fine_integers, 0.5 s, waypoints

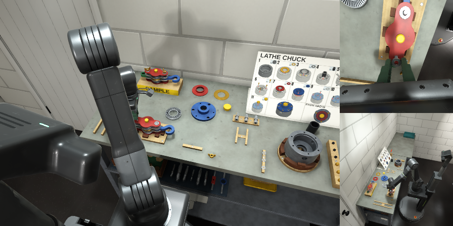R 431 186 111, 0 0 -100, -97 -25 0, 21. Base. Camera -203 -214 921, 63 23 -75, 28 -96 -7
43087,18584,11122,-24842,19223,54,2051,0,0,0

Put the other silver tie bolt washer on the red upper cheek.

43202,18431,10103,-24847,19223,47,1154,-17,-8,0
